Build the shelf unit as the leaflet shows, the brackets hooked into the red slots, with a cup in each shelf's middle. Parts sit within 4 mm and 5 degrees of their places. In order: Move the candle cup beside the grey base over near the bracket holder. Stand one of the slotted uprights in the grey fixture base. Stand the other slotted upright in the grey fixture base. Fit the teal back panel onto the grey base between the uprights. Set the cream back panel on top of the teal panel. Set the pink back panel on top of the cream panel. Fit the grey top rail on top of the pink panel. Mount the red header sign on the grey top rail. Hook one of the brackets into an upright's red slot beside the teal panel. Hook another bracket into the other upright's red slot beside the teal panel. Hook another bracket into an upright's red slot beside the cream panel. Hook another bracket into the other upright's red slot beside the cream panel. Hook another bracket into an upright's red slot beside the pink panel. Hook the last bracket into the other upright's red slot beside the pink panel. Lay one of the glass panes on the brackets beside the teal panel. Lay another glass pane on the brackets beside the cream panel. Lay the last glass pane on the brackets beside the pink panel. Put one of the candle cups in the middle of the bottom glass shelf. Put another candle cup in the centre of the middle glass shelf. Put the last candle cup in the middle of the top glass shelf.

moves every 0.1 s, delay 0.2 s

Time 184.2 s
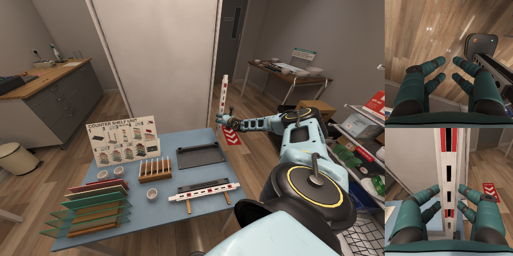C540 R551630434473533591596514523026t519479630i519522631m481522631r481479631e585562328 L380602183500600500577500564012t519515631i519486631m481486631r481514631e436560132 E460540

R495526471523504497500e478531508
R496522475520504498500e480533505
R497516481515503499500
R499509488509502500500
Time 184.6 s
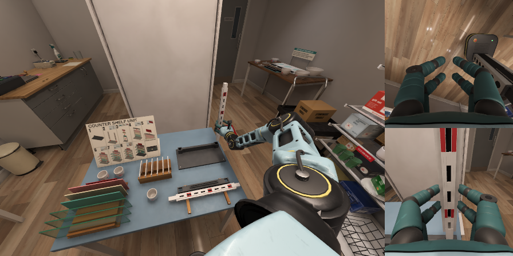C540 R549638425478510597598503522026t519479630i519522631m481522631r481479631e580569331 L380602183500600500577500564012t519515631i519486631m481486631r481514631e436560132 E460540

hold
hold
hold
hold
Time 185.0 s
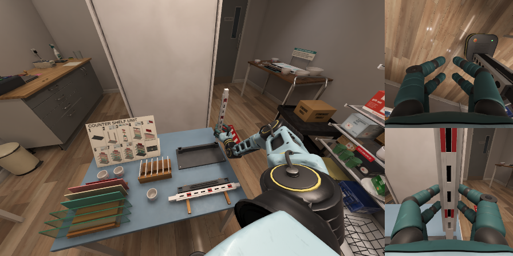C540 R549641421480499598598500520026t519479630i519522631m481522631r481479631e576576331 L380602183500600500577500564012t519515631i519486631m481486631r481514631e436560132 E460540

R499502499
R498506499
R498509499t500521491m500466483
R499509499499500500500
R499508499
R500506499
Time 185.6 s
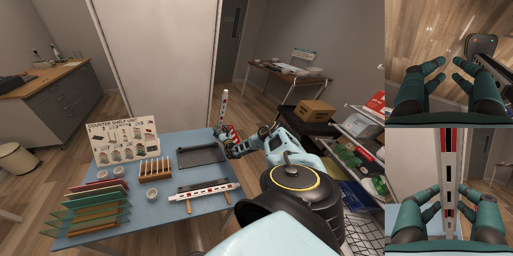C540 R548643422480499598598500520026t519479630i519522631m481522631r481479631e574577332 L380602183500600500577500564012t519515631i519486631m481486631r481514631e435560132 E460540

hold
hold
R500500499
hold
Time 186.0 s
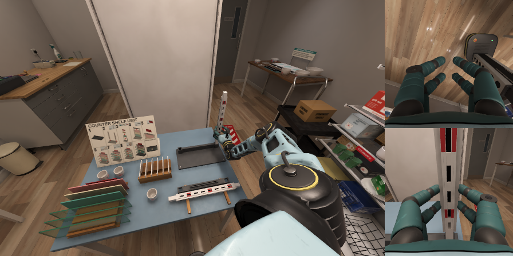C540 R548646422480500598598500520026t519479630i519522631m481522631r481479631e573579332 L380602183500600500577500564012t519515631i519486631m481486631r481514631e436560132 E460540

hold
R500498499501500500500
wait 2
R500505499
R500513499
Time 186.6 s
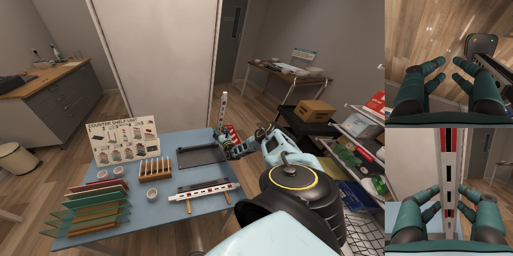C540 R548646422480500598598500520026t519479630i519522631m481522631r481479631e572580332 L380602183500600500577500564012t519515631i519486631m481486631r481514631e436560132 E460540

R500518499
R501518499
R501515499
R501512499
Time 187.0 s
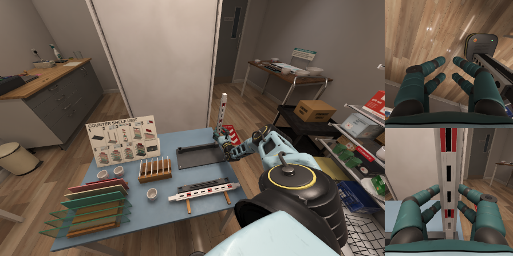C540 R548650422480500598598500520026t519479630i519522631m481522631r481479631e570583332 L380602183500600500577500564012t519515631i519486631m481486631r481514631e435560132 E460540

R500508499
hold
hold
hold
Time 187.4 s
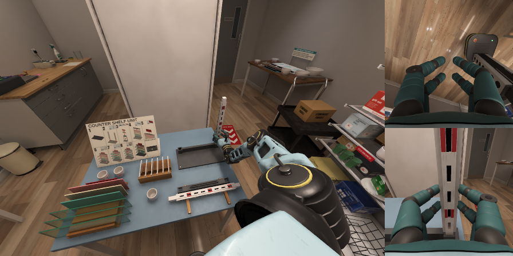C540 R548654422480500598598500520026t519479630i519522631m481522631r481479631e566588331 L380602183500600500577500564012t519515631i519486631m481486631r481514631e436560132 E460540

hold
Rt500511496i500481493m500482493r500518493
Rt500499500i500499500m500501500r500500499
Rt500498500i500502500m500502500r500498500
Rt500496500i500504500m500504500r500496500
Rt500494500i500507500m500506500r500494500
Rt500493500i500507500m500506500r500493500
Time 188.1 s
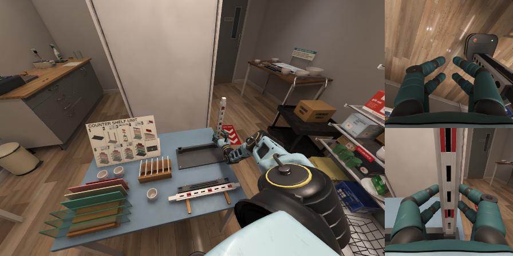C540 R548655422480500598598500520031t519477631i519524631m481524631r481477631e566588331 L380602183500600500577500564012t519515631i519486631m481486631r481514631e436560132 E460540

Rt500496500i500504500m500504500r500495500
hold
R501500495
R503500488
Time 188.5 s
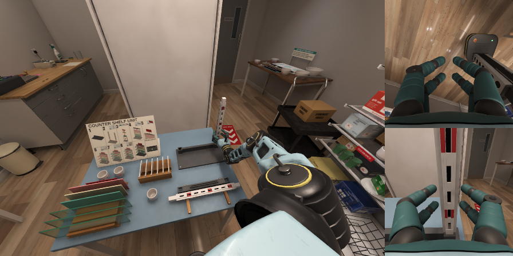C540 R548655422480500598598500520043t519470631i519530631m481529631r481471631e566588331 L380602183500600500577500564012t519515631i519486631m481486631r481514631e436560132 E460540

R505499477
R507499468
R508499463498501501500t500501500i500496499m500497499r500503500
R507500463496503502500t500506499i500489498m500490498r500510499
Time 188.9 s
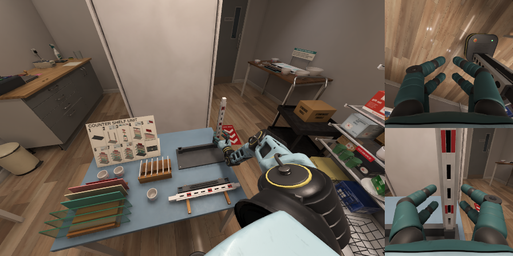C540 R549655417480500598598500520043t519470631i519530631m481530631r481470631e568587331 L380602183500600500577500564012t519515631i519486631m481486631r481514631e436560132 E460540

R505500466492506505500t500502500i500496499m500496500r500503500
R502500471488508508500t500507499i500489498m500489498r500510498
R500500474485511510500t500498501i500504501m500504501r500497501
R498500475484512511500t500498501
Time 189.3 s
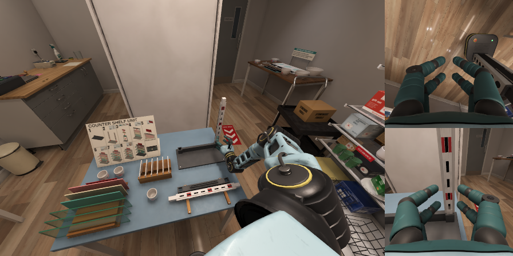C540 R551655406485505599599504515033t519474630i519523630m481524630r481476630e575582330 L380602183500600500577500564012t519515631i519486631m481486631r481514631e435560132 E460540

R495500475483512511500
R493501473483512512500
R491501473483512512500
R489503471483513512500r500499500
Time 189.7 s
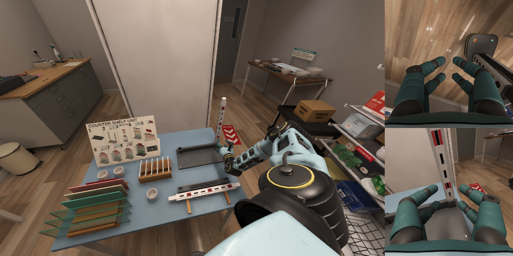C540 R550656397496522597598518500037t519473631i519526631m481527631r481474631e581575328 L380602183500600500577500564012t519515631i519486631m481486631r481514631e436560132 E460540

R486503470484513511500
R483504468484513511500
R481504467484513511500
R479506466483513511500
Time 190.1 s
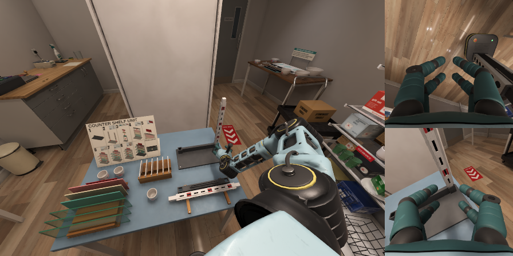C540 R547657388506540591594529481038t519472631i519527631m481528631r481473631e585571327 L380602183500600500577500564012t519515631i519486631m481486631r481514631e436560132 E460540

R478506465483514511500
R476507465483514511500e491501506
R474507464483514511500e488501508
R473507464483514511500
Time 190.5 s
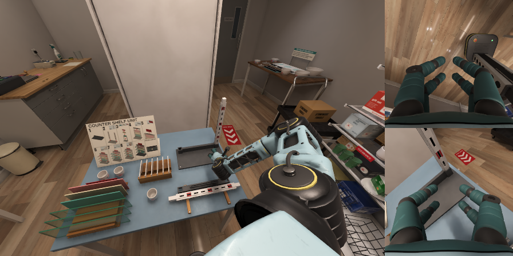C540 R540659376513558580585535461038t519472631i519527631m481528631r481473631e584571328 L380602183500600500577500564012t519515631i519486631m481486631r481514631e436560132 E460540

R473508464483514511500
R473508465483514511500
R473509465483514511500
R473509466483514510500
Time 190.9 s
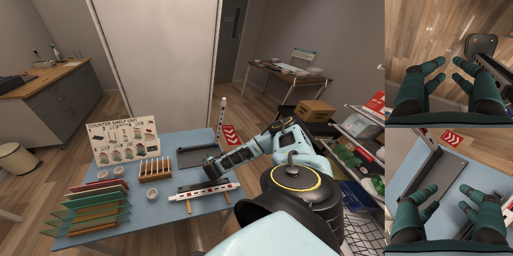C540 R531662364517574565572536441038t519472631i519527631m481528631r481473631e581572330 L380602183500600500577500564012t519515631i519486631m481486631r481514631e436560132 E460540

R473509467483514510500
R474509468483514510500
R475509469483514510500
R477509470483514510500
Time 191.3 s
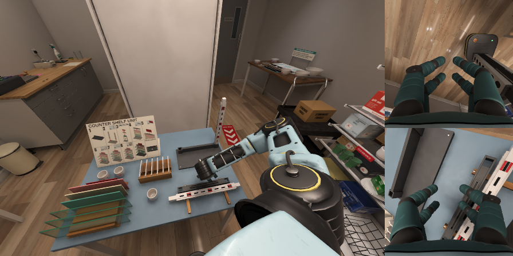C540 R522666353516587547557531424038t519472631i519527631m481528631r481473631e576574332 L380602183500600500577500564012t519515631i519486631m481486631r481514631e436560132 E460540

R478509471483514510500
R479509473483514510500
R480508474483514510500
R481509475482514510500
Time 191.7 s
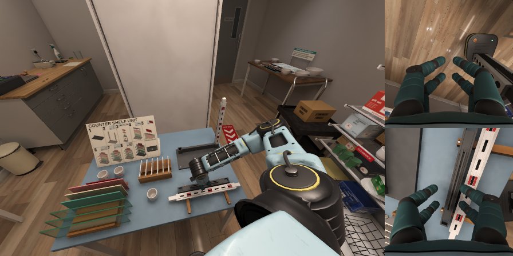C540 R514669343512595528541521411038t519472631i519527631m481528631r481473631e572576333 L380602183500600500577500564012t519515631i519486631m481486631r481514631e436560132 E460540

R484508478483513509500
R487507481486511508500
R491504487490508506500
hold
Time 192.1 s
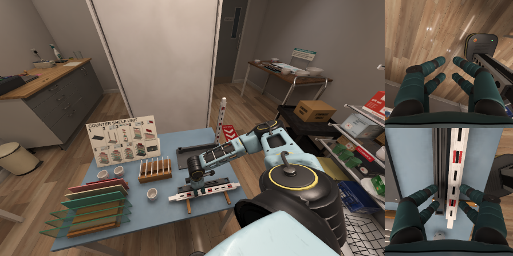C540 R507672334504600507525506403038t519472631i519527631m481528631r481473631e571578334 L380602183500600500577500564012t519515631i519486631m481486631r481514631e436560132 E460540

R499501497
hold
hold
hold
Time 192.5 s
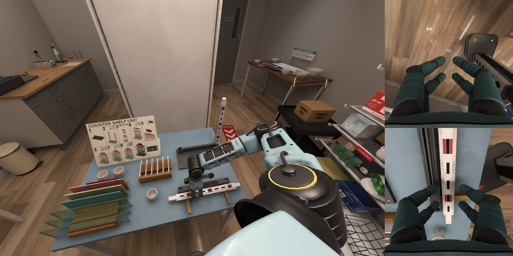C540 R505673332500600500520500402038t519472631i519527631m481528631r481473631e571578334 L380602183500600500577500564012t519515631i519486631m481486631r481514631e436560132 E460540

R501505498t500498500i500503500m500502500r500497500
R501510496
R502518494499500501500t500498500m500502500
R502522494499501501500r500499500
R502523495
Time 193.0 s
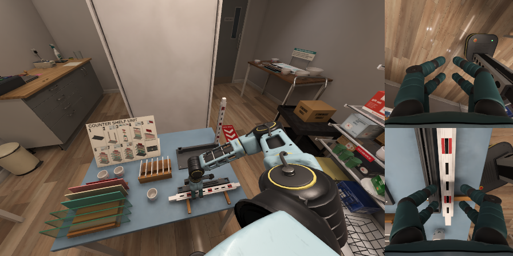C540 R505675331500600500520500402042t519471631i519529631m481529631r481471631e570579333 L380602183500600500577500564012t519515631i519486631m481486631r481514631e436560132 E460540

R501520496e492508500
R502513494e493504501
R502507489e498502500
R504502486
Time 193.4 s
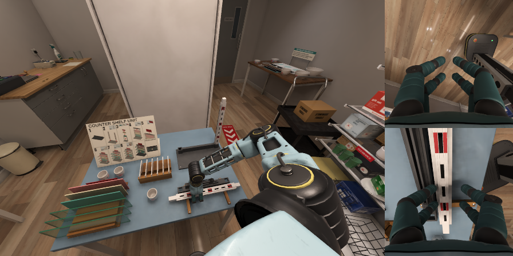C540 R506682329500600499519499402043t519470631i519530631m481529631r481470631e568582333 L380602183500600500577500564012t519515631i519486631m481486631r481514631e436560132 E460540

R504500485
R503500491500498500500
R502501498500496500500
R501504505500494500500
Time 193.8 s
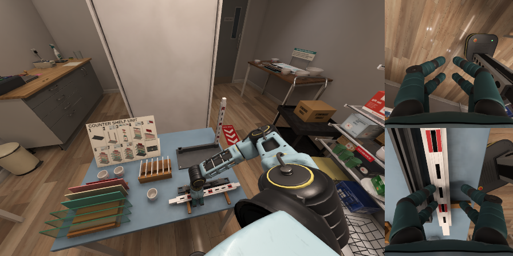C540 R506683325499600500519500402044t519469631i519530631m481529631r481470631e568583333 L380602183500600500577500564012t519515631i519486631m481486631r481514631e436560132 E460540

R500506508500494500500
R500509507500495500500
R500511504
hold
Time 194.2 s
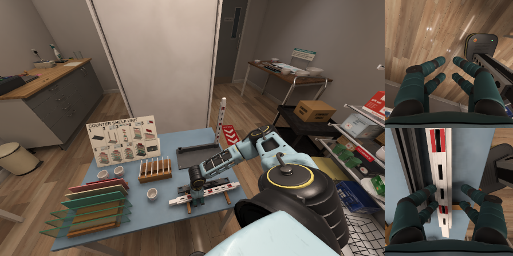C540 R506684327500600500525500403043t519470631i519530631m481529631r481471631e568583333 L380602183500600500577500564012t519515631i519486631m481486631r481514631e436560133 E460540

R501506500
hold
Rt500505500i500495500m500495500r500505500
hold
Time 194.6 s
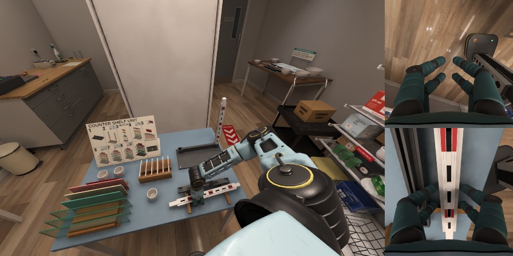C540 R506687327500600500527500404043t519470631i519530631m481529631r481470631e566584333 L380602183500600500577500564012t519515631i519486631m481486631r481514631e436560132 E460540

Rt500505500r500505500
Rt500505500i500495500m500495500r500505500
Rt500505500i500495500m500496500r500505500
Rt500505500i500495500m500496500r500505500
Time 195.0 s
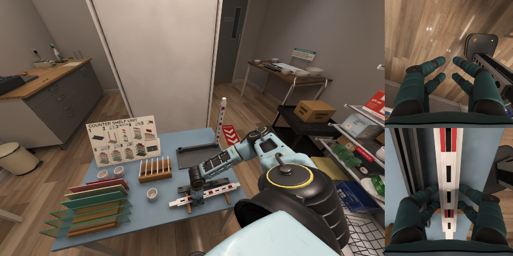C540 R506687327500600500527500404034t519475631i519525631m481525631r481474631e566584333 L380602183500600500577500564012t519515631i519486631m481486631r481514631e436560132 E460540

Rt500501500i500499500m500499500r500501500
Rt500509497i500486496m500486496r500514496
Rt500518493i500473489m500473489r500527489
Rt500524489i500465482m500465482r500535482
Rm500466483r500533483
hold
Rt500521491i500467483
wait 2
R501493499
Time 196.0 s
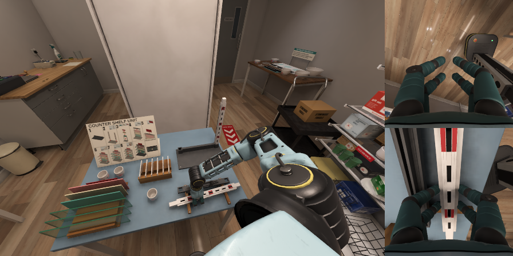C540 R506687328500600500527500404026t519479630i519522631m481522631r481479631e566584333 L380602183500600500577500564012t519515631i519486631m481486631r481514631e436560132 E460540

R501485499
R500471501
R499460502502499499500
R497455509507495496500
R496457516512491492500
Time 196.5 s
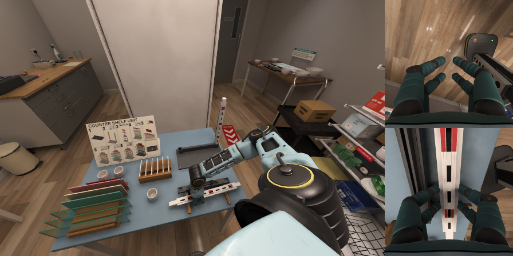C540 R506683327499600500527500404026t519479630i519522631m481522631r481479631e568582333 L380602183500600500577500564012t519515631i519486631m481486631r481514631e436560132 E460540

R494461522515488490500
R493464524517487489500
R493466525518487488500
R493468526518487488500
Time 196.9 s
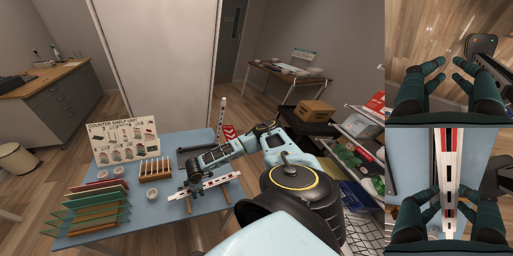C540 R505669332505599510534508406026t519479630i519522631m481522631r481479631e569578334 L380602183500600500577500564012t519515631i519486631m481486631r481514631e436560132 E460540

R493471527518487488500
R493473527518486489500
R493475528518486489500e482494507
R493477529518486489500
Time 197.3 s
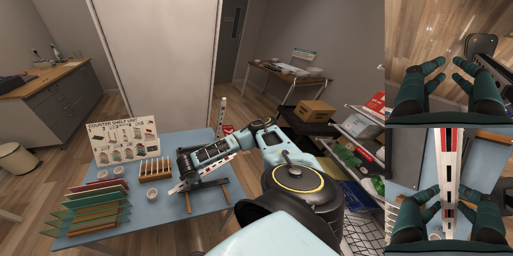C540 R503659341514594531549520415026t519479630i519522631m481522631r481479631e565576337 L380602183500600500577500564012t519515631i519486631m481486631r481514631e436560132 E460540

R493479531518487489500
R493481531518487489500
R493483532518487489500
R492485532518486489500
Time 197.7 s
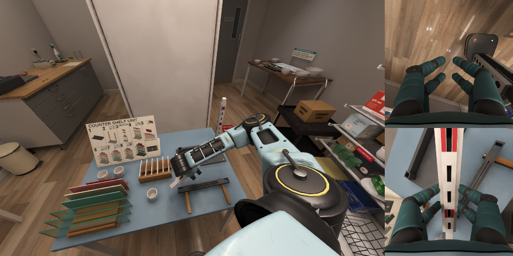C540 R501651351518584551565529430026t519479630i519522631m481522631r481479631e559574339 L380602183500600500577500564012t519515631i519486631m481486631r481514631e436560132 E460540

R492487533518486489500
R492488534518486489500
R492490535518486489500
R491491535518486489500
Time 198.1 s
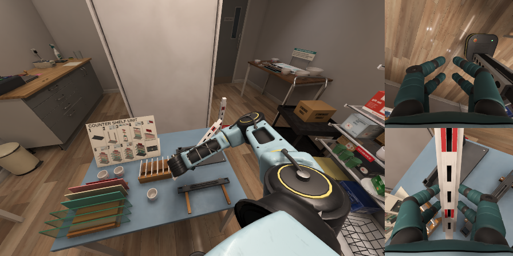C540 R498646363519570569578532447026t519479630i519522631m481522631r481479631e555574340 L380602183500600500577500564012t519515631i519486631m481486631r481514631e436560132 E460540

R490493535518486489500
R490494535518486490500
R489496535518485490500
R488497535518485489500
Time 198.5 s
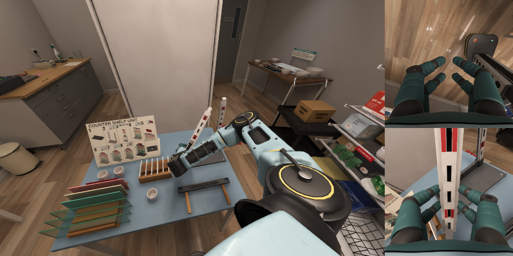C540 R495642375514552584589530466026t519480630i519522631m481522631r481479631e551573340 L380602183500600500577500564012t519515631i519486631m481486631r481514631e436560132 E460540

R487498534518486489500
R487499534517486489500e481502500
R486500534517486489500e484507498
R484500534517485489500e487512496
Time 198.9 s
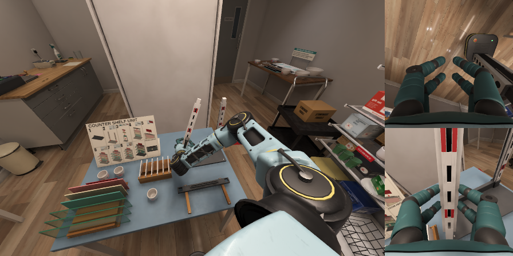C540 R491641387505533594596524487026t519480630i519522631m481522631r481479631e547574340 L380602183500600500577500564012t519515631i519486631m481486631r481514631e436560132 E460540

R484501533517485489500
R484501532517486489500e486516494
R485501527514488491500e489519493
R487501522511490492500e490516494
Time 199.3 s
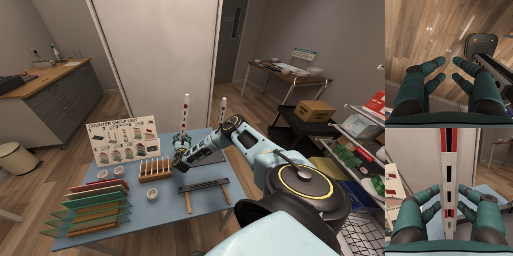C540 R485641399493514599599512506026t519479630i519522631m481522631r481479631e542578339 L380602183500600500577500564012t519515631i519486631m481486631r481514631e436560132 E460540

R493501514507494495500
hold
hold
R501499500500499500500
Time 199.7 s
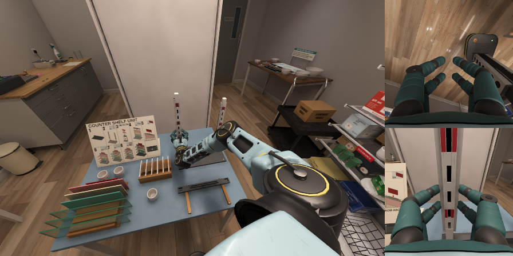C540 R480641407482501598598501518026t519479630i519522631m481522631r481479631e538583337 L380602183500600500577500564012t519515631i519486631m481486631r481514631e436560132 E460540

R501499499
hold
hold
R501504500
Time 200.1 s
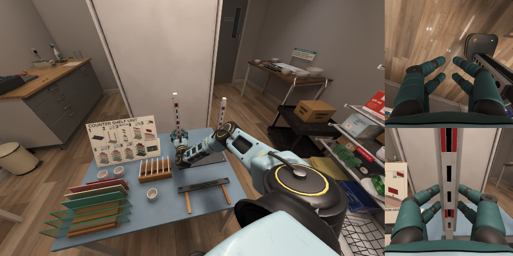C540 R480641408480500598598500520026t519479630i519522631m481522631r481479631e538583337 L380602183500600500577500564012t519515631i519486631m481486631r481514631e436560132 E460540

R500508500
R500511499
R500510499
R501508499
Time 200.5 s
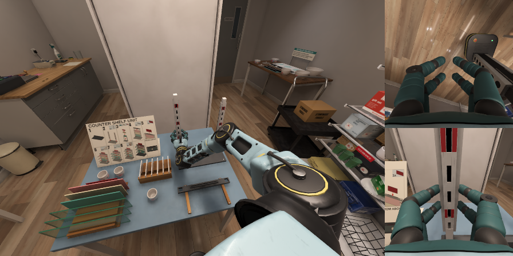C540 R480643408480500598598500520026t519479630i519522631m481522631r481479631e538584337 L380602183500600500577500564012t519515631i519486631m481486631r481514631e436560132 E460540

R501507499
hold
hold
hold
